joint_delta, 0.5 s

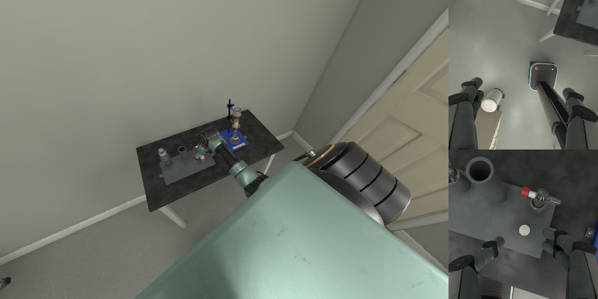R joints 14 6 85 9 -79 81, 574 -266 90, 34 5 -94, 14 -99 0, 61, tips 0 -40 145, 12 39 147, -12 39 147. L joints 14 125 138 -55 76 -51, 314 327 484, 0 0 -100, 0 -100 0, 126, tips 0 75 145, 12 -74 147, -12 -74 147. Torso joints 796. Base. Camera 110 -46 799, 47 -38 -80, -63 -78 0

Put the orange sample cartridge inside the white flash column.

R526491390492586485460t500522501i500479500m500478500 L501498500499502501500
